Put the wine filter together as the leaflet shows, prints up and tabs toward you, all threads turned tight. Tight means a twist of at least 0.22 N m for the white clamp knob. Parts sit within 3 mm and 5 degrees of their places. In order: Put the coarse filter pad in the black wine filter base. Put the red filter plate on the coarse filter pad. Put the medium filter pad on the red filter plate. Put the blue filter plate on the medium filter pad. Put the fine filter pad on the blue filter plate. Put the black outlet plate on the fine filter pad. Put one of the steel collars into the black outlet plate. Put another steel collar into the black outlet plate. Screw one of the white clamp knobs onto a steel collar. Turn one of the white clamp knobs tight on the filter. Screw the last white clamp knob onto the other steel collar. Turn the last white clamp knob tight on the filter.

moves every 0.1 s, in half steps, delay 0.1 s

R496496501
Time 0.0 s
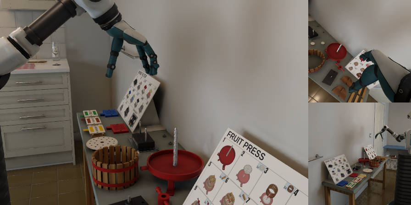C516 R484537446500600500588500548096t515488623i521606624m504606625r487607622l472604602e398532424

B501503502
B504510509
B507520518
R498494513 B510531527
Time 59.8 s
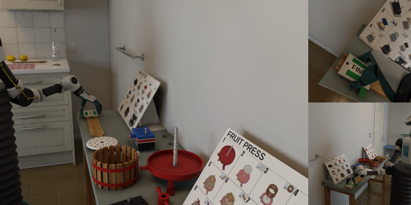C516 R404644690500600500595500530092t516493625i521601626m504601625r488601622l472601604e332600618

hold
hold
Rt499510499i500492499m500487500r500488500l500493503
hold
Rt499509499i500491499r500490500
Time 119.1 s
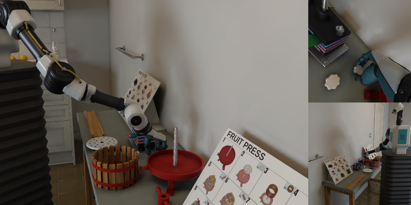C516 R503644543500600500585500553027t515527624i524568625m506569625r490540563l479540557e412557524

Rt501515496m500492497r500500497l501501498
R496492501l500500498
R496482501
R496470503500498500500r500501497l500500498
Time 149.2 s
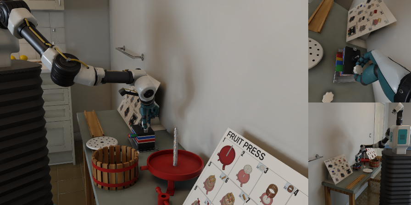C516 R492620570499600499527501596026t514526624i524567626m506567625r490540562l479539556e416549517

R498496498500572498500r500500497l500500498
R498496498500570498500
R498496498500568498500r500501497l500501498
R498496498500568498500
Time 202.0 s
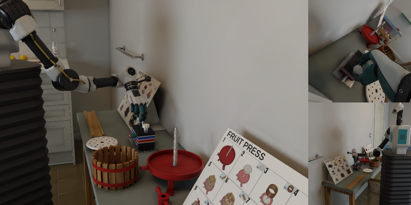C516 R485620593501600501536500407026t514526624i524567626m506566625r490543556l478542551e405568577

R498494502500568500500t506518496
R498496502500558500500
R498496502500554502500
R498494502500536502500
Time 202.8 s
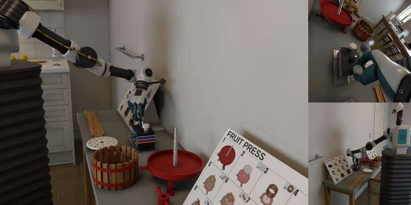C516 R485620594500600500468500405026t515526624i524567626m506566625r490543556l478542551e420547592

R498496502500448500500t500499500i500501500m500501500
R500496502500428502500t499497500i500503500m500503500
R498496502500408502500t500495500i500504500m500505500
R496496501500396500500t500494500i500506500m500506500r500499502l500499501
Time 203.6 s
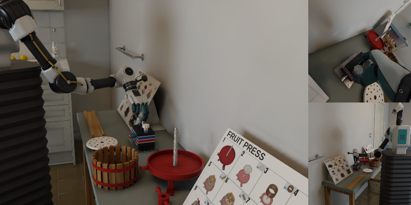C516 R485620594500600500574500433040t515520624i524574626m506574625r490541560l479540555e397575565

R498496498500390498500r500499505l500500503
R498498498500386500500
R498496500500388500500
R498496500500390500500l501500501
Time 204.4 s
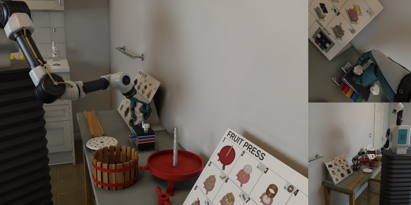C516 R484620594500600499574500568040t515519624i524574626m506574625r490540566l479539559e403566530

R502496500502414502500
R502496500500414502500
R500496500500414502500
R500496500500412500500
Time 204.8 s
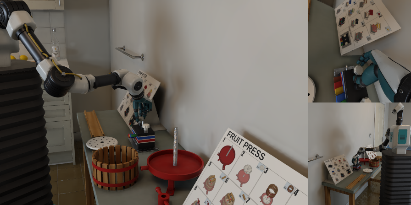C516 R485620594501600499530501595040t515519624i524574626m506574625r490540566l479539559e411561530

R500496500500406500500
R498494502500414502500
R495492505501446504500
R495494503500480502500
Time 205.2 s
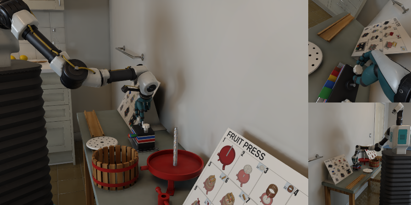C516 R485620593501600500469500595040t515519624i524574626m506574625r490540566l479539559e422556546

hold
hold
hold
R498496500498502500500t500502500i500497500m500498500
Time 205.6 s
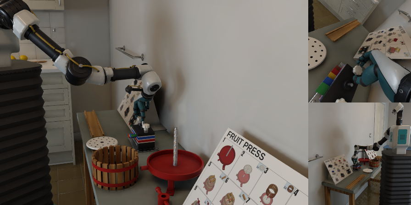C516 R485620594501600500460500592040t515519624i524574626m506574625r490540566l479539559e423555550

R496496501500504500500t500512500i500487500m500488500
R496496501500508500500i500487500
R498496498500516500500t500505500i500493499m500488500
R496496501500528500500i499496499m500500499
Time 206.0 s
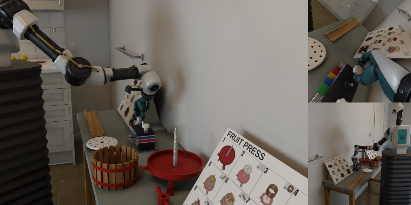C516 R485619594500600500464500593027t514523625i525565627m506566626r490540566l479539559e422556548

R498498498500544500500t502511497i498494498m500498498r500500499l500500499
R498498498500564500500t503519495i498491498m500495497r500500497l500500497
R498498498500580500500t504522494i498489497m500491497
R496498499500586498500i498488497r500500497
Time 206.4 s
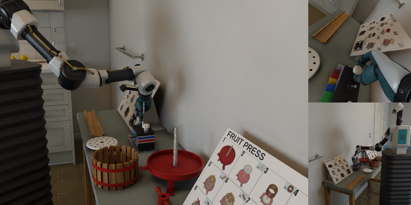C516 R485620594500600499491501600027t514524625i524565626m506566625r490540565l479539558e418558539

R496498501500588498500i498487496r500500497l501500498
R496496501502586498500l501501498
R496496501502588500500m500490496r500500497l501501498
R496498501500588500500r500500497l500500498
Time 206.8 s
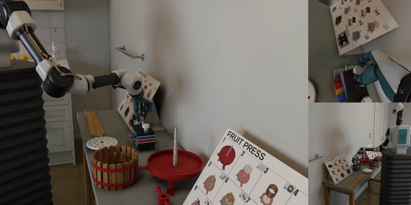C516 R485620594500600500549500587026t513525624i525565626m506566625r491540561l479540555e408563529

R496498503498590500500
R496498503498598500500r499501497l500500498
R496498501498606500500
R496498501498614498500
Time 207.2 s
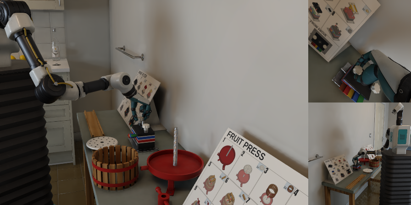C516 R485620594500600501591500542026t513525624i525565626m507566625r491540558l479540553e398571535

R496498501498616498500t506520495m499490496r500501499l500501499
R495498503498618500500
R495498503498618502500
R496498503498618502500r500502499l500501499
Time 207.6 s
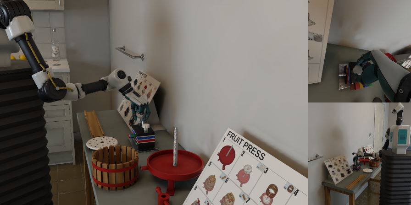C516 R485620593501600501594500465026t514525624i525565626m506566625r490541557l478541552e394576556

R496496503498618502500
R497496505498616502500
R497496505498614502500
R495496505498594502500
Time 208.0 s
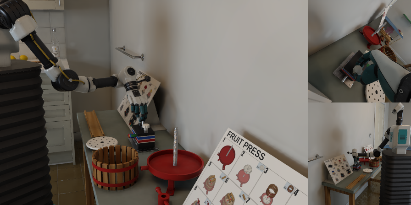C516 R485620593501600501530501405026t514525625i525565626m506566625r490543556l478542551e408565581

R495496505498572502500
R497496505500558502500
R497496505500554502500
R496496503500538502500
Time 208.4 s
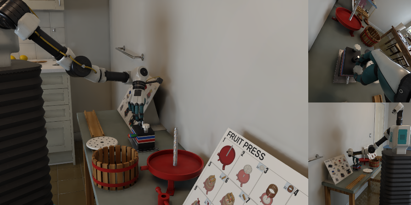C516 R485620593501600500480500402025t514525625i525565626m506566625r490543556l478542551e418551590

R496496503500518502500
hold
hold
R497496505500486500500t504517496i498489497m500492497
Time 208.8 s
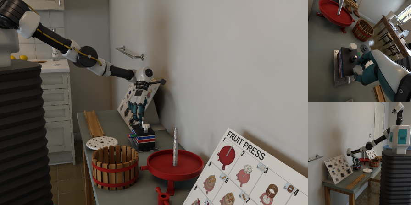C516 R485620593500600500468500405025t514525624i525565626m506566625r490543556l478542551e421547593

R497496505500470500500t502507499i499495499m500497499
R496496503500446500500t500499500i500501500m500501500
R496496503500428502500t500497500i500502500m500503500
R496496503500408502500t500495500i500504500m500504500
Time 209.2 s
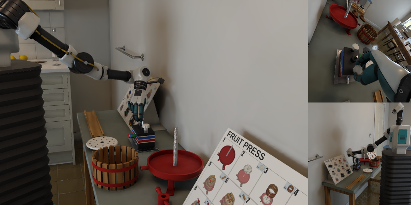C516 R485620593501600500486500401027t515525625i525567626m506567625r490543556l478542551e415555588

R496496503500394502500t500493500i499509499m500507500r500499504l500499503
R494496499500390500500t500496500i499507499m501507500
R495496497500390500500t500499500i499504499m501504500r500498507l501498506
R497498496500388498500i500499500m501502500l500499503
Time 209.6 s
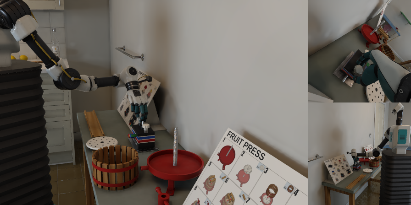C516 R485620594500600500560500420041t514518625i524575626m506574625r490542559l478541553e399573569

R498498498500388498500m500499500r499500503l500500503
R498498500500388500500r500500502l500500502
R498496500500390500500m500499500r500500502
R498496500500390500500
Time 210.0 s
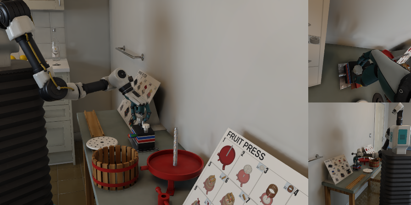C516 R485620593500600500597500476040t515519625i524574626m506575625r490541563l478540557e394576554

R498496500500390500500r500500502l500500501
R500496500502396502500
R500498500502402502500
R500498500502408502500
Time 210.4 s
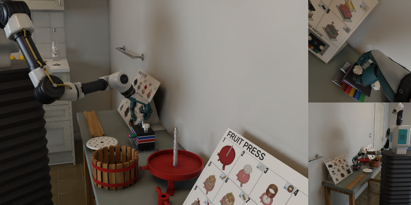C516 R485620593501600499583500556040t515519625i524574626m507574625r490541566l478540559e401568531

R500496500500412502500l501499501
R500496500500414502500
R500496500500414502500
R500496500500412502500
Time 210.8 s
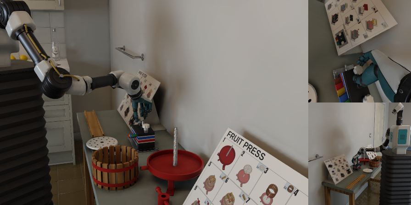C516 R485620593501600499542501591040t515519625i524574626m507574625r490541566l479539559e409562529

R500494502500410502500
R500496502500406502500
R496494503501414504500
R495494503501446504500
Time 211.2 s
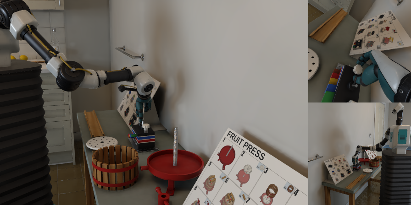C516 R485620593502600499481501598040t515519625i524574626m507574625r490541566l479539560e419558542

R495494503500480502500
hold
R495494497
Rt500503500i500497500m500498500
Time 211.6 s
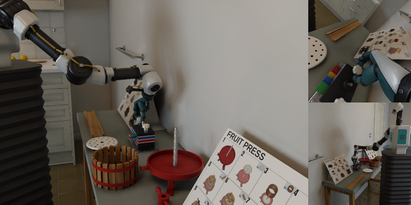C516 R485620594501600500458500591040t515519625i524574626m507574625r490541566l479539560e424555551

R498496500500502500500t500513500i500487500m500488500
R496496501500504500500i500487500m500488500
R496496501500508500500t500511500i500493500m500488500
R496498499500512500500t501506498m500499499
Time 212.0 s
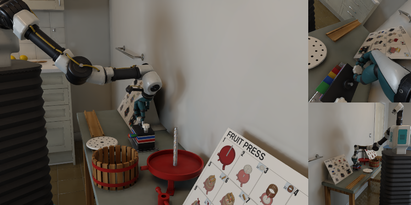C516 R485620594500600500460500591027t515524626i525566627m507567626r490541566l479539560e423555550

R498498498500524500500t502513496i498494497m499497497r500500498l500500499
R498498498500538500500t503520494i498490497m499493496r500500497l500500497
R498498498500558500500t504523493i498489496m499491496l501500497
R498496500500576500500t504521494r500500497
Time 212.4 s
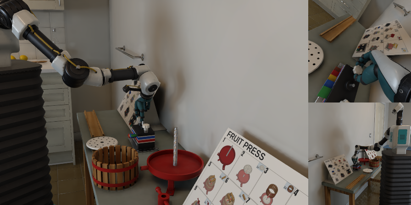C516 R485620594500600500475500597026t514525625i524566626m506567625r490541565l479539558e421557544

R496496501500586500500r500500497l501501497
R496496501500588498500i498488497
R496496501502586498500r500500497
R496496501502586498500r500500497l500500498
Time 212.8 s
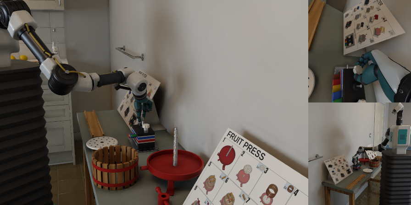C516 R485620593500600499530501595026t513526624i525566626m506567625r490541561l479540555e411561531

R496496503500588500500
R496496503500588500500r500501497l500500498
R496496503500594498500
R496496503498602498500
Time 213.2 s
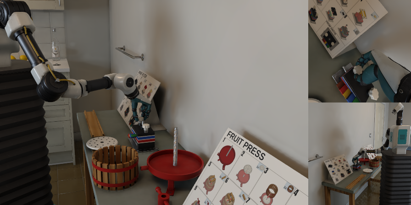C516 R485620593499600501578500562026t513526624i525566626m506567625r490541558l479540553e401568531

R496496503498612500500t505520494r499501499l500501499
R498496502498616500500
R498496502498616498500
R496496503498618500500
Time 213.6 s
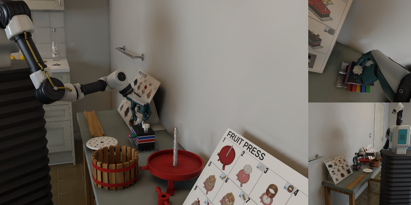C516 R485620593500600501600500493026t514526624i525566626m506567625r490542557l479541551e394576548

R498496502498618500500
R498496502498618500500
R498496502498616500500
R498496502498614502500
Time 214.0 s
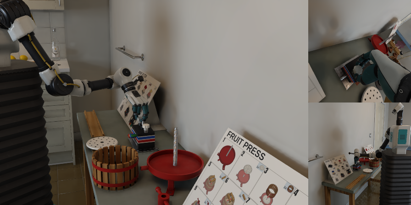C516 R485620593501600501563500423026t514526624i525566626m506567625r490542557l478541551e399573570

R496496503498600502500
R496494503498578502500
R496496503500562502500t506520494i497487496r500501499l500501500
R498496502500556502500
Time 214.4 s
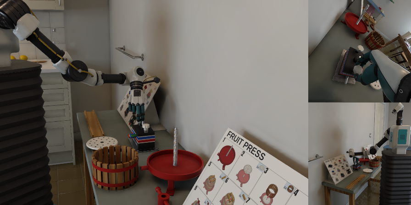C516 R485620593501600500495500400025t513526624i525566626m506567625r490542557l478541551e414557587

R498494502500548500500
R496494503500530500500
hold
hold
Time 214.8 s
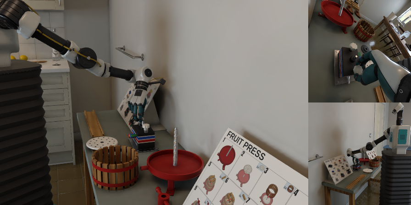C516 R485620593501600499468500405026t514526624i524567626m506567625r490543556l478542551e420547592

R498496500500486502500t505518495i498488496m500492497
R498496500500470502500t502508499i499494499m500496499
R498496502500448500500t499500500i500501500m500501500
R498496500502428500500t499498500i500502500m500503500
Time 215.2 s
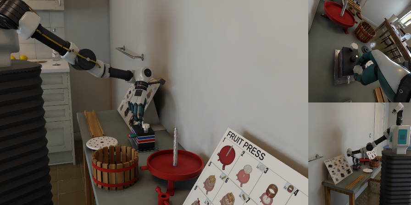C516 R485620593500600500481500402027t515525625i524567626m506567625r490543556l478542551e416555588

R496496501500408500500t500496500i500504500m500504500
R496496501500394500500t500493500i500508500m500507500r500499502l500499501
R494496501498390500500t501494500i500506500m501506500r500498506l501498505
R496496499500388500500t501498500i500503499m501502500r500499505l500499504
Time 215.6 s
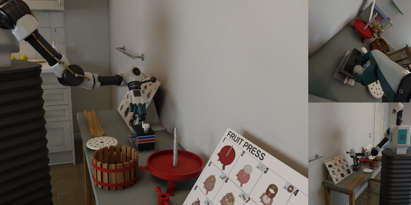C516 R485620594500600500543500410037t514520625i524574626m505571625r490542557l478541552e402571574

R498496498500386500500i500499499m501503501r500499503l501498504
R498496498500386500500r500500502l501498503
R498496500500388500500r500500502
R498496500500388500500r500500502l500500503
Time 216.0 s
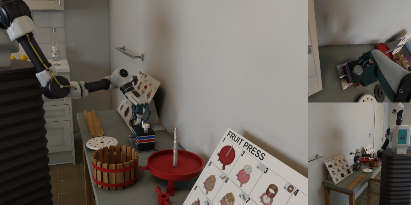C516 R485620594500600500591500458040t515519625i524574625m506574626r490541562l479539556e395576559

R498496500500388500500r500500502l500500501
R498496500500388500500r500500502l500500501
R498496500502396500500r500500502l500500501
R500496502502402500500
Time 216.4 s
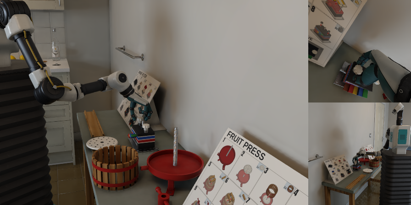C516 R485620593500600499594500533040t515519625i524574625m506574626r490541564l479538559e397573538

R500496502502408500500r500499501
R500496502502410502500
R500496500500412502500
R500496500500412502500
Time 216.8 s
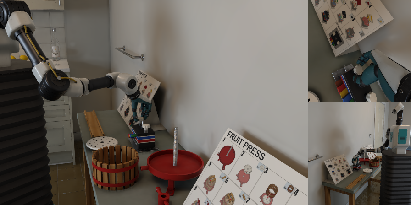C516 R485620594501600499555500583040t515519625i524574625m506574626r490540566l478539560e406564529

R500496500500412502500
R500496502500410502500
R500494502500408502500
R496494503502414502500
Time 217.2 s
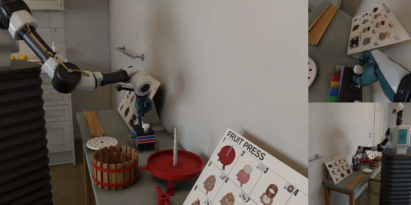C516 R485620593501600499497501600040t515519625i524574625m506574626r490540566l478539560e417559537

R495492503502446502500
R494494501500478502500
R496494499498496500500
hold
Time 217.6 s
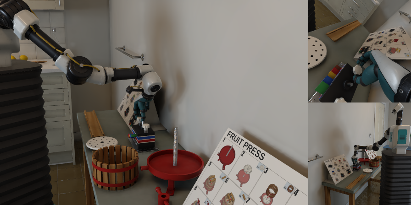C516 R485620594500600501458500591040t515519625i524574625m506574626r490540566l478539560e424555551

Rt500502500i500499500m500498500
R496496501500502500500t500513500i500488500m500487500
R496496501500504500500
R498496500500508500500t500509500i500488500m500488499
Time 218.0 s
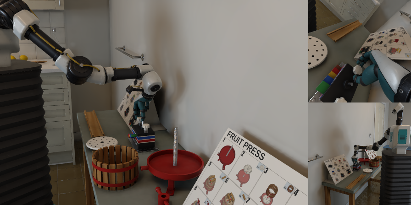C516 R485620594500600500458500591034t515522625i524571625m506571626r490540566l478539560e424555551

R496498501500512500500t500506498i499501499m500499498
R498498498500522500500t501514495i499499498m499497496r500501498l501501498
R498498498500536500500t503521493i498496497m499494495r500500497
R498498500500556500500i499493498l501501497
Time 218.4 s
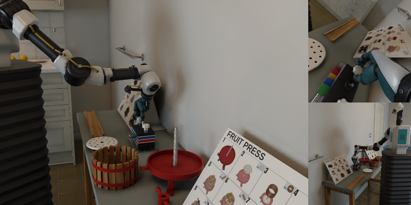C516 R485620593500600500469500595027t514525624i524567625m506567625r490540565l479539559e421557545

R496496501500574498500i499491498m500490497r500500497
R496496501500586498500t502518495r500500497l501500498
R496496503502588500500l500500498
R496496503502588500500r500500497l500500498
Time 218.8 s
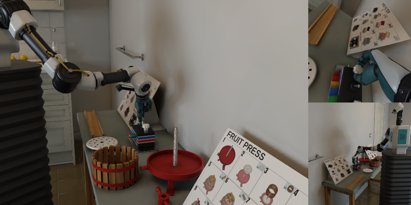C516 R485620593500600499513501599026t515526624i524567625m506567625r490540562l479540556e414560534

R496496503502586500500
R496496503500586498500r500501497l500501498
R496496503500588498500
R496496503498594498500
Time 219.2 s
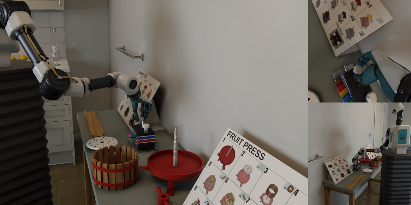C516 R485620593500600500572500570026t514526624i524567625m506567625r490541558l479540553e401568531

R498496502498602500500t504518495r500501498l500501498
R498496502498612500500
R498496502500616500500
R498496502498618498500r499501499
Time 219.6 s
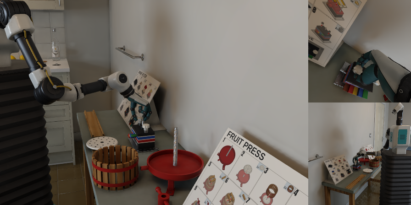C516 R485620593500600501600500505026t514526624i524567625m506567625r490542556l478541551e394576547

R498496502498618500500
R498496502498618500500
R498496502498618500500
R498496502496616503500
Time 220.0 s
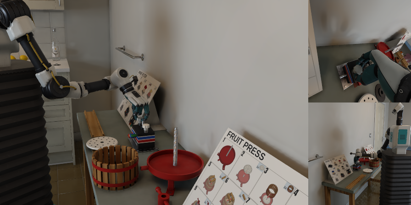C516 R485620593501600501573500431026t515526624i524567625m506567625r490542556l478542551e399573569

R498496502498614502500
R498496502498604502500
R496494501498582502500
R496494501498562502500
